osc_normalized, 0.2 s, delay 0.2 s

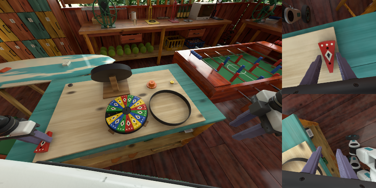R 329 -349 183, 0 0 -100, -96 27 0, 45. L 224 520 43, 0 -1 -100, -27 96 -1, 45. Base. Head 7 49. Camera 148 9 559, 65 8 -75, 12 -99 0

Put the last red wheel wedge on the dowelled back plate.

[0.000, 0.000, 0.000, 0.000, 0.000, 0.000, 0.30, 0.000, 0.000, 0.000, 0.007, 0.002, 0.000, 0.93, 0.000, 0.000, 0.000, 0.000, 0.000]
